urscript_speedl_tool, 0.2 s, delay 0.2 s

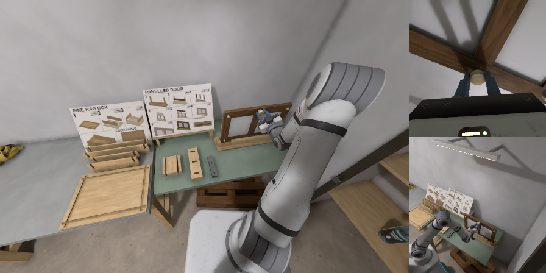R 321 478 628, -19 0 98, -86 49 -17, 30. Base. Camera 766, 0 73 68, 100 0 0

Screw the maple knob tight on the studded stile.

speedl(in_tool([0.000, 0.000, 0.000, 0.00, 0.00, 0.00]), a=5)
rq_move(150)
set_base([0.000, 0.000, 0.00])
